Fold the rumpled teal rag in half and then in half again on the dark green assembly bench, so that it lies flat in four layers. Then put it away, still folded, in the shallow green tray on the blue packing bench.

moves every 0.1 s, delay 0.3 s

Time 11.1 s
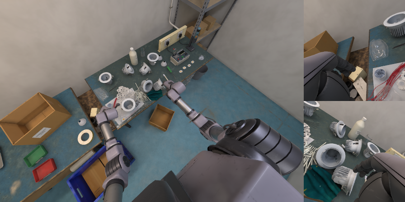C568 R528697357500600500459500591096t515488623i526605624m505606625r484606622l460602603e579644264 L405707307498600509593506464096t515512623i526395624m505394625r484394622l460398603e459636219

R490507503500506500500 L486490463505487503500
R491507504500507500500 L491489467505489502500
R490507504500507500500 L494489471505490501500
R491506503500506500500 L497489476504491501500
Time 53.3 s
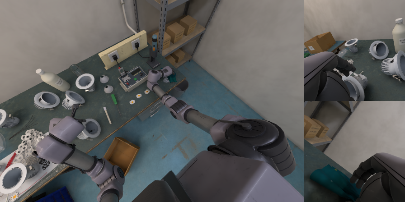C568 R532681388532591525571459558036t515524623i523575625m505575625r487572622l466575610e537633291 L393627273485596524599514507096t515512623i526395624m505394625r484394622l460398603e452640207

Rt500488501
Rt500488501
Rt500488502
hold
Rt500488502
R499502497
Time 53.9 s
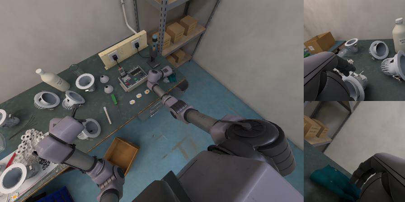C568 R532680389532591525571459558039t515521623i523574625m505575625r487574621l466575609e537633291 L393627273485596524599514507096t515512623i526395624m505394625r484394622l460398603e452640207

R499494497
R499485498499499500500t500489501
R502475500498494500500t500498500
R505471501496488501500t500507499
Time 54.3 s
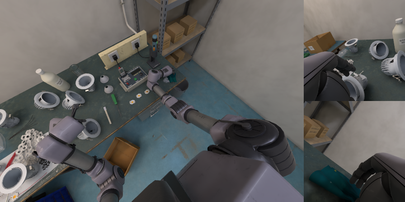C568 R532680389532591525571459558040t515519624i523574625m505575625r487574621l466575609e537633291 L393627273485596524599514507096t515512623i526395624m505394625r484394622l460398603e452640207

R509479501493479501500t500509499
R511489501491472502500t500508499
R512494502490469502500
R511493503490467502500
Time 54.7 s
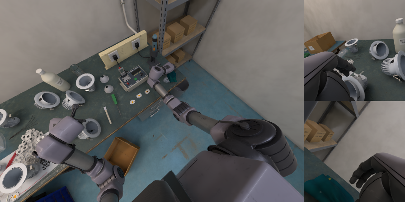C568 R532670388528593525563463568046t515514625i523574625m505575625r487574621l466575609e542636288 L393627273485596524599514507096t515512623i526395624m505394625r484394622l460398603e452640207

R511494503490468502500
R511494503490468502500
R511494503490468503500
R510494503490469503500
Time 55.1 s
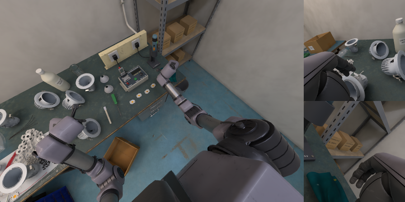C568 R536667389515597521526476594040t515519624i523574625m505575625r487575621l466575609e559640285 L393627273485596524599514507096t515512623i526395624m505394625r484394622l460398603e452640207

R510493503490469502500
R510494503490470502500
R508495503491475502500
R507497502493481502500
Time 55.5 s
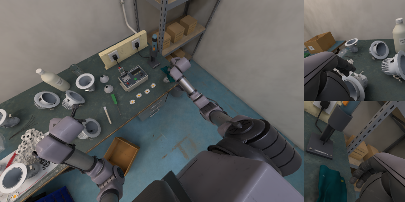C568 R540664390504599511480490598040t515519624i523574625m505575625r487575621l466575609e580635290 L393627273485596524599514507096t515512623i526395624m505394625r484394622l460398603e452640207

R504499501496490502500
hold
R500500500
hold
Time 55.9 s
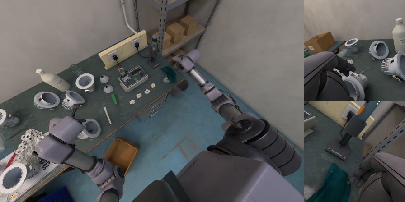C568 R543663390501600501449500586040t515519624i523574625m505575625r487575621l466575609e593625297 L393627273485596524599514507096t515512623i526395624m505394625r484394622l460398603e452640207

hold
hold
hold
R501500501
hold
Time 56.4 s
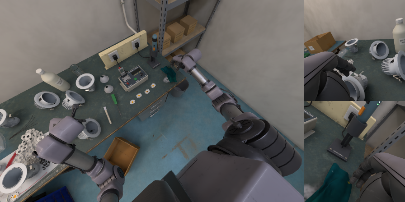C568 R543663390500600500449500586040t515519624i523574625m505575625r487575621l466575609e594623298 L393627273485596524599514507096t515512623i526395624m505394625r484394622l460398603e452640207

hold
hold
R495508499
R489516499
R485523498500501500500
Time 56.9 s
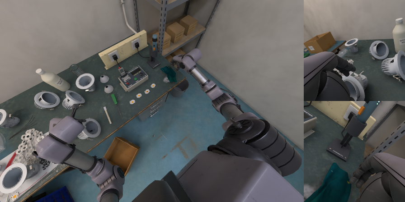C568 R544663391500600500449500586040t515519624i523574625m505575625r487575621l466575609e594623298 L393627273485596524599514507096t515512623i526395624m505394625r484394622l460398603e452640207

R486525498500501499500
R490527498
R493526497
R494523496
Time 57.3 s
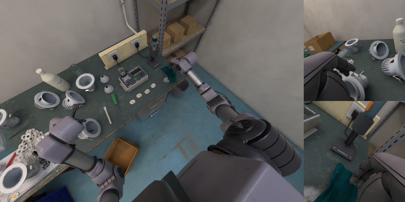C568 R539670390500600500449500586040t515519624i523574625m505575625r487575621l466575609e589627297 L393627273485596524599514507096t515512623i526395624m505394625r484394622l460398603e452640207

R493518495
R494513497
R497510498
hold
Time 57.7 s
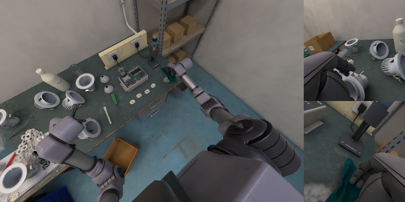C568 R536680389500600500450501586040t515519624i523574625m505575625r487575621l466575609e581632294 L393627273485596524599514507096t515512623i526395624m505394625r484394622l460398603e452640207

hold
Ri500502500
R500504499
hold
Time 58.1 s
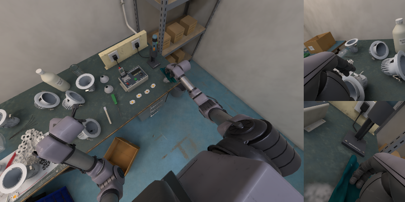C568 R535683388500600500449500586040t515519624i523573625m505574625r487575621l466575609e579633293 L393627273485596524599514507096t515512623i526395624m505394625r484394622l460398603e452640207

hold
Ri500500501m500499500r500499500l500498500
Rt500505500i500496500m500496500r500496500l501495500
hold
R501505498i500495500m500496500r500496500l501495500
Rt500505500m500496500r500496500l501495500
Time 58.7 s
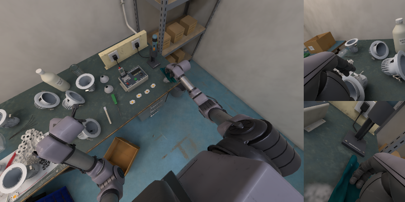C568 R534682388500600500449500586039t515519624i523573625m505573625r487574621l466574609e579633293 L393627273485596524599514507096t515512623i526395624m505394625r484394622l460398603e452640207

R501506497i500496500m500496500r500496500l501495500
R501506497t500505500i500495500m500496500r500496500l501495500
Rt500505500i500495500m500496500r500496500l501495500
Rt500506500i500495500m500496500r500496500l501495500
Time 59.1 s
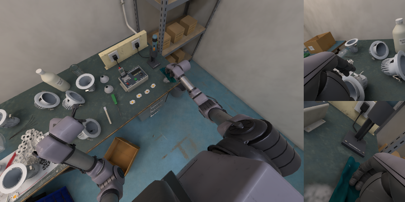C568 R534682389500600500449500586032t515522624i522569625m505569625r487569621l468568609e579633293 L393627273485596524599514507096t515512623i526395624m505394625r484394622l460398603e452640207

Rt500506500i499494500m500496500r500496500l501495500
Rt500506500i499494500m500495500r500496500l501495500
R501506497t501507500i499494500m500495500r500496500l501495500
Rt501507499i499494499m500495500r500496500l501495500
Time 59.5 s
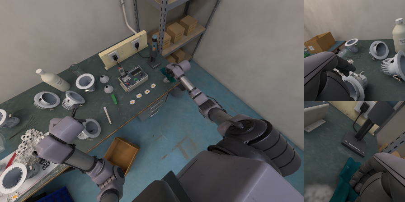C568 R534682389500600500449500586025t515525625i522565626m505564625r488564621l469562609e579633293 L393627273485596524599514507096t515512623i526395624m505394625r484394622l460398603e452640207

R501506497t501508499i499493499m500495500r500496500l501495500
Rt500507499m500495500r500496500l501495500
Rt500506500i500495500m500495500r500496500l501495500
Rt500506500i500495500m500495500r500496500l501495500
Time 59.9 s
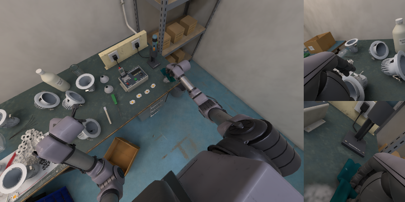C568 R534682389500600500449500586014t515529625i521559625m505558625r488559621l470555609e579633293 L393627273485596524599514507096t515512623i526395624m505394625r484394622l460398603e452640207

Rt501506500i500495500m500495500r500495500
Rt501502499i499494499m500495500r500495500
Ri499494499m500495500r500495500
R501505498t501512497m500498499r500495500
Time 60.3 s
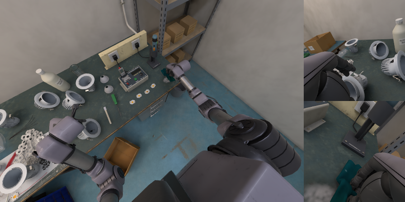C568 R534682389501600500449500586004t514534625i521553626m505552625r489554621l471550610e579633293 L393627273485596524599514507096t515512623i526395624m505394625r484394622l460398603e452640207

R501505497t503526491i499489495m500496497
Rt505539482i499483491m500493495
R501506498t506540479i498480489m500490494
hold
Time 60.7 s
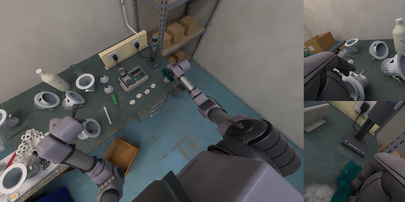C568 R534682389501600500449500586000t514534625i521550626m505549625r489548622l472548609e579633293 L393627273485596524599514507096t515512623i526395624m505394625r484394622l460398603e452640207

Rt506538480
hold
Ri498479490
hold
hold
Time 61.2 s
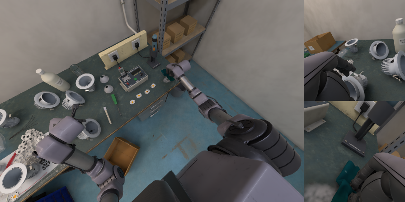C568 R534682389500600500449500586000t514538624i521551626m505551625r489547622l472548609e579633293 L393627273485596524599514507096t515512623i526395624m505394625r484394622l460398603e452640207

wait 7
R501494497
R503485494
R507473492
R511467489
R517470481497498498500
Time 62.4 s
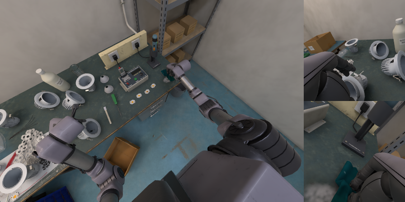C568 R535681388500600500450500586000t514538624i521551626m505551625r489547622l472548609e579633293 L393627273485596524599514507096t515512623i526395624m505394625r484394622l460398603e452640207

R522480472493495496500
R526488467492494495500
R528492466492494495500
R528493466492495496500
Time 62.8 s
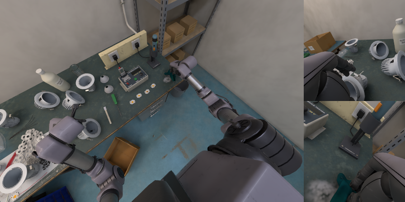C568 R540669381503600498448504585000t514538624i521551626m505551625r489547622l472548609e591629292 L393627273485596524599514507096t515512623i526395624m505394625r484394622l460398603e452640207

R528494465491495495500
R527498466489495494500
R525503468488496493500
R522509472487498491500
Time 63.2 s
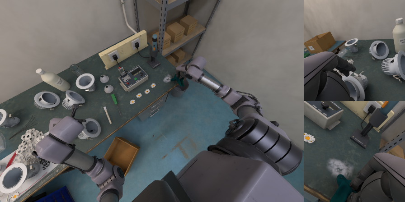C568 R552665366511599487442516580000t514538624i521551626m505551625r489547622l472548609e613615291 L393627273485596524599514507096t515512623i526395624m505394625r484394622l460398603e452640207

R519516477486499489500
R514525482487500490500
R508531489490500493500
R497530503494500496500
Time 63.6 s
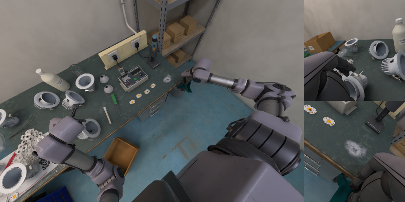C568 R563667353523593472442536573000t514538624i521551626m505551625r489547622l472548609e625594295 L393627273485596524599514507096t515512623i526395624m505394625r484394622l460398603e452640207

R486525518
R476515529
R471505535
R470499537
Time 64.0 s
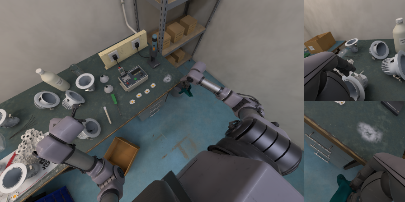C568 R565679351531587461446550567000t514538624i521551626m505551625r489547622l472548609e615615289 L393627273485596524599514507096t515512623i526395624m505394625r484394622l460398603e452640207

R470498537
R470499537
R471500537
R473500536
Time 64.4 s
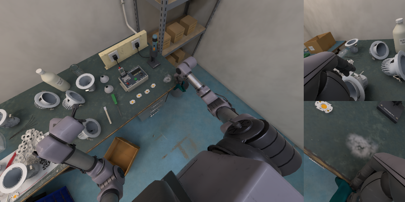C568 R553681365531586460446550567000t514538624i521551626m505551625r489547622l472548609e590629294 L393627273485596524599514507096t515512623i526395624m505394625r484394622l460398603e452640207

R474499533
R478499526
R484499519
R493500511
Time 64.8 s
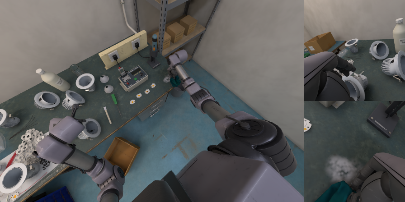C568 R541681380531586460446551567000t514538624i521551626m505551625r489547622l472548609e566626305 L393627273485596524599514507096t515512623i526395624m505394625r484394622l460398603e452640207

hold
hold
hold
Rt506537481
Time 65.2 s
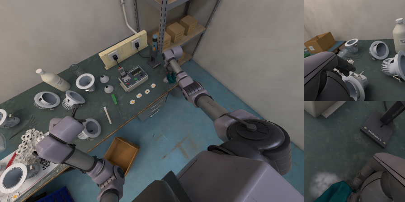C568 R536681387531586461446550567000t514538624i521551626m505551625r489547622l472548609e553619312 L393627273485596524599514507096t515512623i526395624m505394625r484394622l460398603e452640207

Rt504526488i499488494m500496497r499506501l499505500
R500500500t502503497i501506499m500509499r499514501l497514501
Rt501486500i502516500m500514500r498521500l496519500
Rt501482501i502517501m500514500r499515500l496519500
Rt500482502i501515500m500513501r499508499l498511499
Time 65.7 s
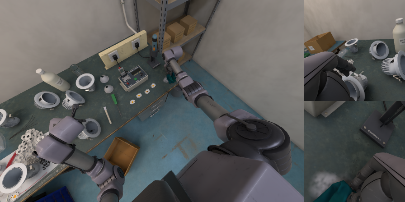C568 R536681387531587461446550567000t514538624i521552626m505551625r489548622l472549609e553619312 L393627273485596524599514507096t515512623i526395624m505394625r484394622l460398603e452640207

Rt500493500i501507499m500507500r500505500
Rt500499500
Ri500504500r500503500
Ri500504501m500502501
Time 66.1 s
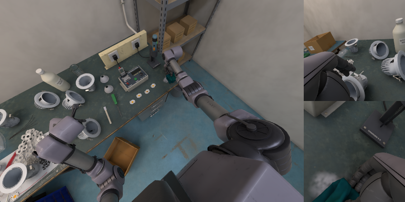C568 R536681387531587461446550567028t515524624i522566626m505567625r487567622l467570610e553619312 L393627273485596524599514507096t515512623i526395624m505394625r484394622l460398603e452640207

hold
Ri500504501
Ri500505501m500502501
hold
R500500499m500503501
Ri500505502
R500499500
R499493500
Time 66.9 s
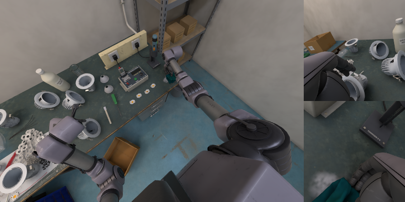C568 R536680387531587461446550568031t515523624i523569625m505569625r487571622l467571609e553619312 L393627273485596524599514507096t515512623i526395624m505394625r484394622l460398603e452640207

R499485500m500500499
R500476500i500499499m500499499
R501472500i500497499
R501474500i500497499m500499500
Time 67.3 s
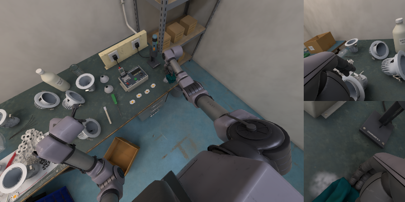C568 R536679386531587461446550567035t515523624i523573626m505572626r487571622l467571609e554619312 L393627273485596524599514507096t515512623i526395624m505394625r484394622l460398603e452640207

R500479500
R500488500
R500496500
hold
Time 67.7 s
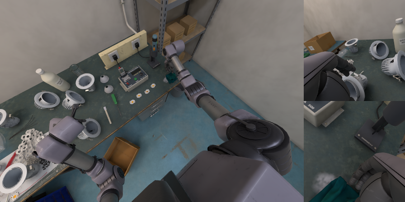C568 R536669386531587461446550568033t515523624i523571626m505571625r487571622l467571609e556619313 L393627273485596524599514507096t515512623i526395624m505394625r484394622l460398603e452640207

hold
hold
hold
hold
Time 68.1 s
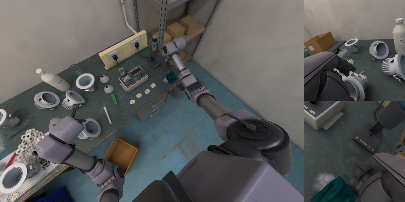C568 R536665386531587461446550567033t515523624i523571625m505571625r487571622l467571609e557619313 L393627273485596524599514507096t515512623i526395624m505394625r484394622l460398603e452640207

hold
Rt509507500i501509500m500510500r499510500l498509500
Rt516520498i501516501m500514502r499515502l498508500
Rt516531489i501516501m500516503r499515501l497513499
Rt513534482i502516499m500516501r499516500l497513498
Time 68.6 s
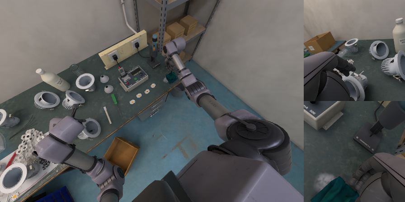C568 R536665386531587461446550567033t515523624i523571625m505571625r487571622l467571609e557619313 L393627273485596524599514507096t515512623i526395624m505394625r484394622l460398603e452640207

Rt509532478i502516498m500516500r499516499l497513497
Rt504527475i502516497m500516499r499516498l497513496
Rt502521478i502516496m500516498r499516497l497513495
Rt501513484i502515495m500516497r498516495l497512494
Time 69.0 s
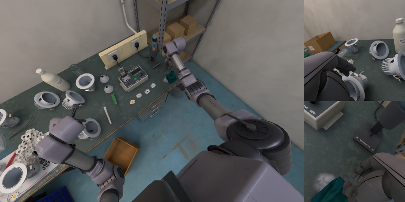C568 R536665386531587461446550567019t534557612i525591626m505591627r485591623l463588608e557619313 L393627273485596524599514507096t515512623i526395624m505394625r484394622l460398603e452640207

Rt502506492i502515494m500516496r498515494l498510494
Rt503503496i502515493m500516495r499515493l498508495
Rt504501498i501512493m500516494r499515492l498509493
Rt504501498i501509494m500515493r499514491l498507494
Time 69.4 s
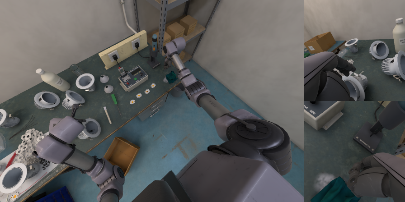C568 R536665386531587461446550567015t538582587i527612621m505612625r483612619l460603602e557619313 L393627273485596524599514507096t515512623i526395624m505394625r484394622l460398603e452640207

R500500500501500501500t504501498i501506496m500515492r499514490
R500503497506500505500t503501498m500514491r499510492l498507493
R500506492512500510500t503501497i501506496m500511492r499507495l498507492
R501509487516500514500t503501497i501506496m500509494r500505497l498507493
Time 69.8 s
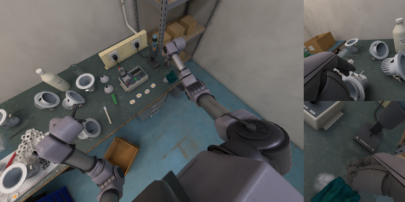C568 R536665386531587461446550568029t543584584i528624615m505631618r481630609l458613594e557619313 L393627273485596524599514507096t515512623i526395624m505394625r484394622l460398603e452640207

R501509486518501517500t503501497i501505495m500506496r500504498
R499509487519501518500t503501497i501505495m500505496r500504496
R499510486519500518500t503501497i501505495m500505495r500504496
R499511486519500518500t503501497m500505496l500501499
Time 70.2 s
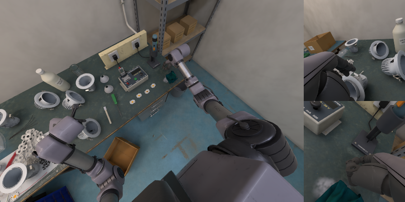C568 R535668384517596478440528575039t547585581i529632609m505646608r480640601l456622586e570626305 L393627273485596524599514507096t515512623i526395624m505394625r484394622l460398603e452640207

R499511486519501518500t502501497i501505495l500501498
R499512486519501519500t502502497i501505495m500501499
R500514487519500518500t502502497i501505495l500501498
R501517489517501516500t502502497i501505495l499503496
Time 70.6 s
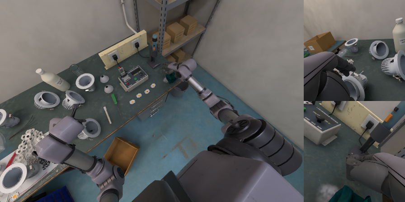C568 R534673379492600506438490578042t551586577i529633608m505653602r480645597l456623585e593629290 L393627273485596524599514507096t515512623i526395624m505394625r484394622l460398603e452640207

R503518491513501513500t502502497i501505495
R506515497507501508500t501502496i501505495l499502497
R509513503t501501496i501505495l500499500
R511512506t501501496i501505495l500498502
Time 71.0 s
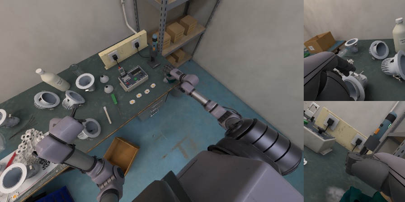C568 R533678375469590530445457572041t553589573i529637605m505653602r480645597l455623584e603631276 L393627273485596524599514507096t515512623i526395624m505394625r484394622l460398603e452640207

R511513506i501504494l500498502
R511513505
R511513505i500500499
R511513505i500499501
